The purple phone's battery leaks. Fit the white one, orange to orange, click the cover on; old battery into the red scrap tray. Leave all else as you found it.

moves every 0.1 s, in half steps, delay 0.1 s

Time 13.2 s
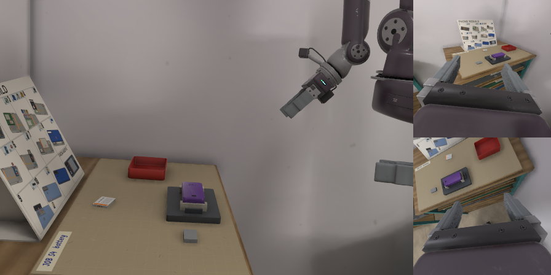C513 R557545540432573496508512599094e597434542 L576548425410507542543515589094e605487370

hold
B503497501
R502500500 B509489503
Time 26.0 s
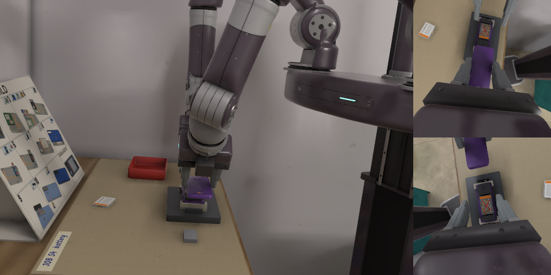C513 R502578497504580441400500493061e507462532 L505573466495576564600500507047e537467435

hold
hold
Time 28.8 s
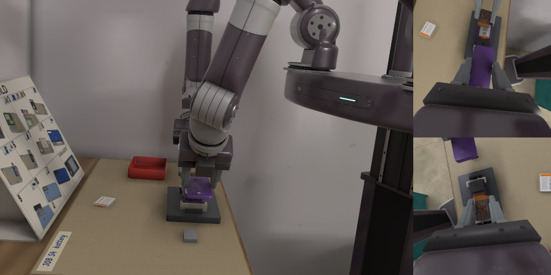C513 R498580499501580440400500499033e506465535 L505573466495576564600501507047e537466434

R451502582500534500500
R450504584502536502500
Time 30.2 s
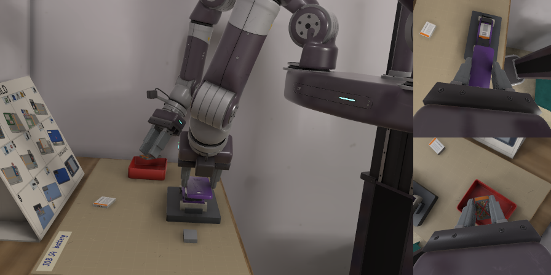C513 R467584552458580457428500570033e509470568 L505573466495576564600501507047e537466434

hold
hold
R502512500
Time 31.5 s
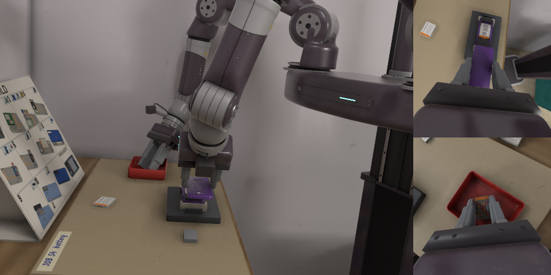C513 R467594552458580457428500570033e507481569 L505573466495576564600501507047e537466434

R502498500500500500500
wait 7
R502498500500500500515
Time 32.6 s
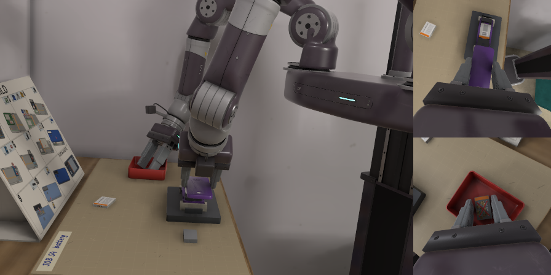C513 R467594552458580457428500570048e507481569 L505573466495576564600501507047e537466434

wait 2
R504488498
R504476498
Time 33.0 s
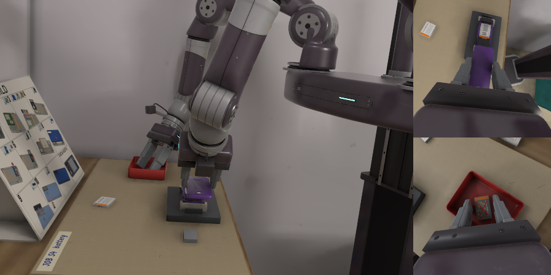C513 R467594553458580457428500570048e507481570 L505573466495576564600501507047e537466434

R501460490500498500500
R499444480500496500505
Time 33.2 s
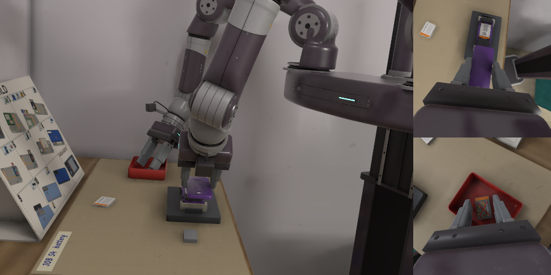C513 R467592552458580457429500570048e507478569 L505573466495576564600501507047e537466434

R493448454500488500500
R485468421500480500505
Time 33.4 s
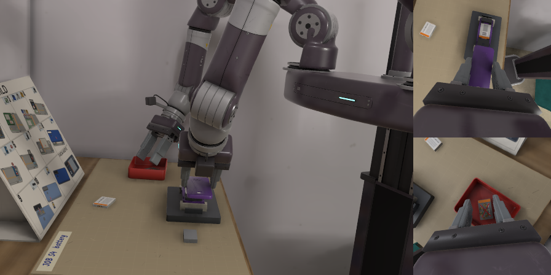C513 R466586551459580457428500569052e508473567 L505573466495576564600501507047e537466434

R479486401500474500500
R477494395500472500500
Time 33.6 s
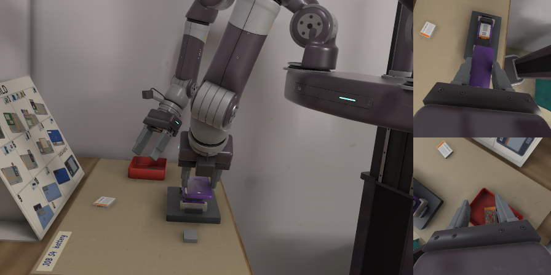C513 R465582542462580454423500564057e506470562 L505573466495576564600501507047e537466434

R477496395500472500500
R477498395498472500503
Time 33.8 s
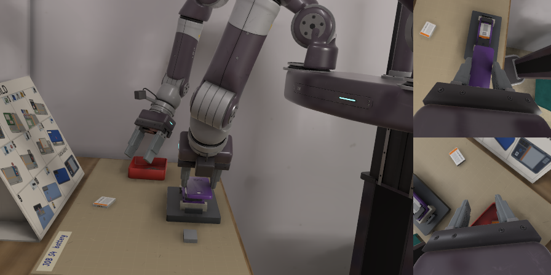C513 R463582534466580451418500557057e502469554 L505573466495576564600501507047e537466434

R477496395498472502500
R479496395500474502500
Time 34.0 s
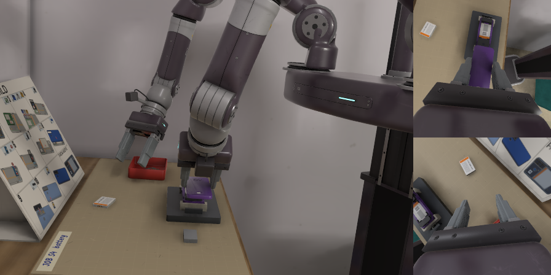C513 R459582520473581447411500546060e500470547 L505573466495576564600501507047e537466434

R479498397500474500500
R479498399498474500500
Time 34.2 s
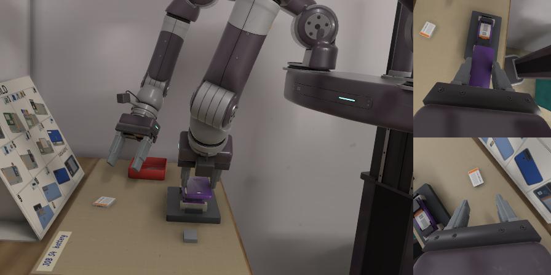C513 R457582511477581445408500539060e497471539 L505573466495576564600501507047e537466434

R480502411498476500500
R485512431500482502500
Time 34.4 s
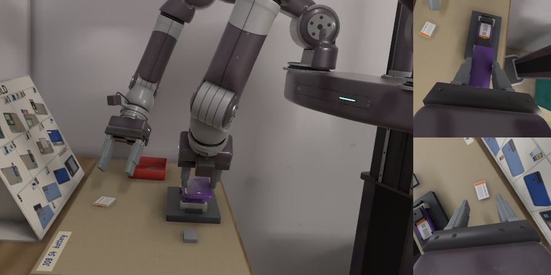C513 R454582500482581444405500530060e496473533 L505573466495576564600501507047e537466434

R491520457500488502500
R497524482
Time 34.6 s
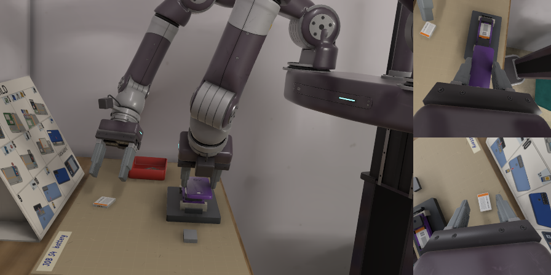C513 R452583491487581442402500522060e494476528 L505573466495576564600501507047e537466434

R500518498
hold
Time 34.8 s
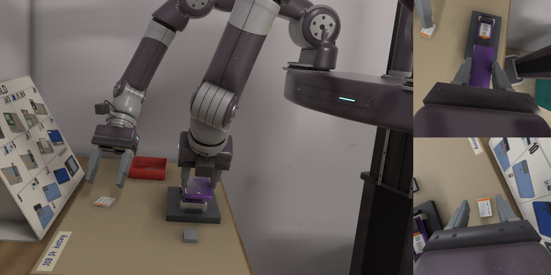C513 R451586487489581442402500518060e494480526 L505573466495576564600501507047e537466434

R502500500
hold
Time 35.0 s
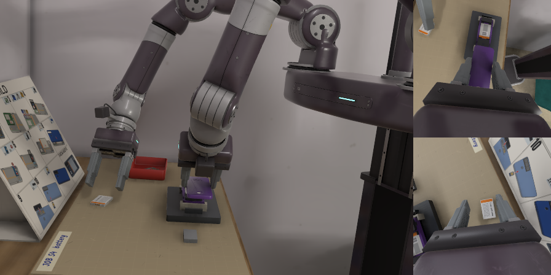C513 R451587487489581442402500518060e494481526 L505573466495576564600501507047e537466434

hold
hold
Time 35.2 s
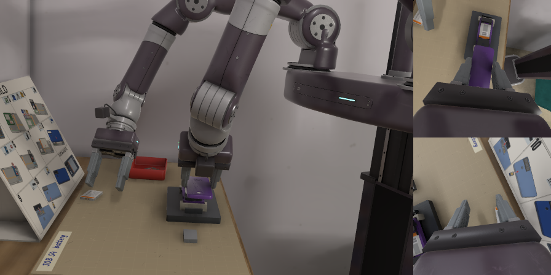C513 R451587487489581442402500518060e494481526 L505573466495576564600501507047e537466434

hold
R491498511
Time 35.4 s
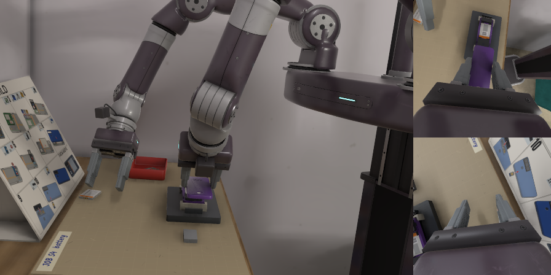C513 R451587487489581442402500518060e494481526 L505573466495576564600501507047e537466434

R479498521500498500500
R468498532
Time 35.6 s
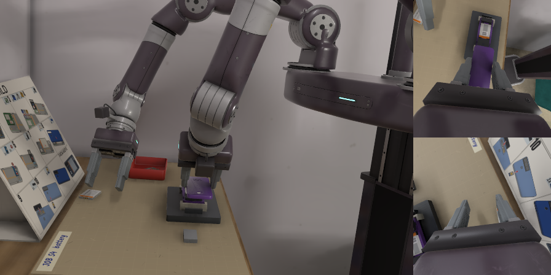C513 R450587488489581442402500518060e493481527 L505573466495576564600501507047e537466434

R462500537500498500500
R468500530
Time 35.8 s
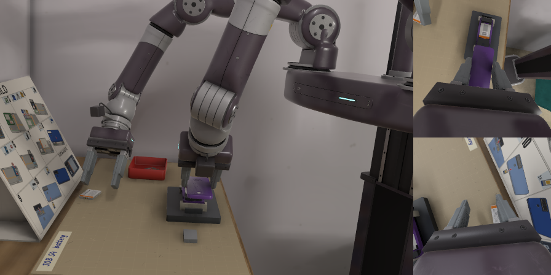C513 R447587491490581442401500517060e492483529 L505573466495576564600501507047e537466434

R479498521500498500500
R491498511
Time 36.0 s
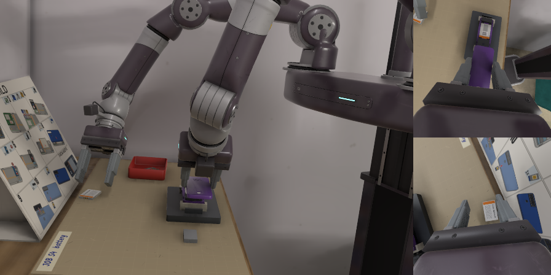C513 R443588495491580441401500517060e491486532 L505573466495576564600501507047e537466434

hold
hold
